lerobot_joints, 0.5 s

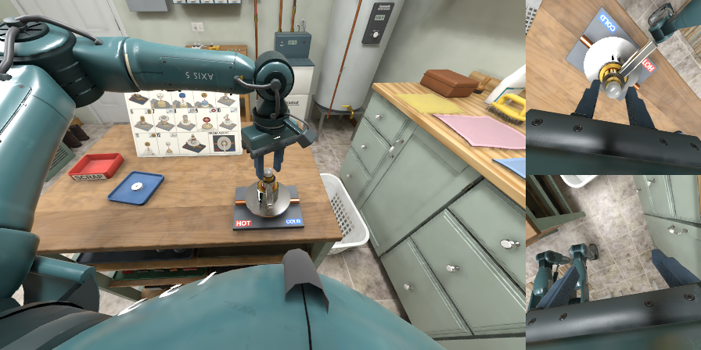R joints 27 103 -7 114 -70 104 -158, 311 -439 256, 0 0 -100, 0 -100 0, 110. L joints 107 24 -100 102 -75 85 -63, 420 52 166, -1 1 -100, -66 75 1, 39. Torso joints 339. Base. Head 10 46. Camera 109 14 469, 69 12 -72, 17 -99 0
{"right_j1.pos": 27.3, "right_j2.pos": 103.5, "right_j3.pos": -6.9, "right_j4.pos": 113.9, "right_j5.pos": -70.0, "right_j6.pos": 103.7, "right_j7.pos": -157.7, "right_grip.pos": 100, "left_j1.pos": 107.3, "left_j2.pos": 23.9, "left_j3.pos": -99.7, "left_j4.pos": 101.7, "left_j5.pos": -74.7, "left_j6.pos": 84.9, "left_j7.pos": -62.9, "left_grip.pos": 36, "t1.pos": 339.4, "forward.pos": 0.0, "left.pos": 0.0, "turn_left.pos": 0.0, "pan.pos": 9.7, "tilt.pos": 45.7}

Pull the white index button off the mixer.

{"right_j1.pos": 27.3, "right_j2.pos": 103.5, "right_j3.pos": -6.9, "right_j4.pos": 113.9, "right_j5.pos": -70.0, "right_j6.pos": 103.7, "right_j7.pos": -157.7, "right_grip.pos": 100, "left_j1.pos": 107.4, "left_j2.pos": 23.9, "left_j3.pos": -99.6, "left_j4.pos": 101.7, "left_j5.pos": -74.5, "left_j6.pos": 85.1, "left_j7.pos": -62.9, "left_grip.pos": 0, "t1.pos": 339.5, "forward.pos": -0.1, "left.pos": 0.1, "turn_left.pos": 0.0, "pan.pos": 9.7, "tilt.pos": 45.7}
